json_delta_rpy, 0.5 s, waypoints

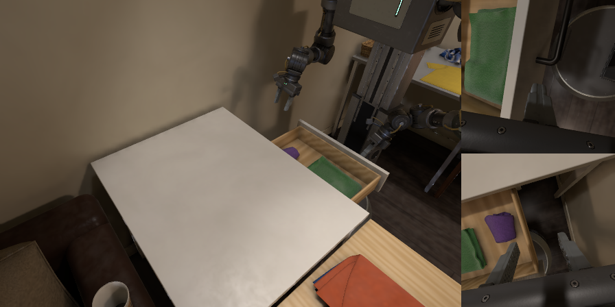R 323 -198 912, 23 -6 -97, 6 -100 7, 60. L 100 151 757, 44 -16 -89, -90 -8 -43, 0. Base. Camera 1113 628 1627, -39 -63 -68, -85 52 0

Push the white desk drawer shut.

{"right": {"position": {"x": 0.2, "y": 0.1, "z": -0.1}}, "left": {"position": {"x": 84.3, "y": 8.9, "z": -6.8}, "rotation": {"roll": 0.6, "pitch": -2.0, "yaw": 1.1}}, "base": {"forward": -0.2, "left": 0.0, "turn_left": 0.0}}
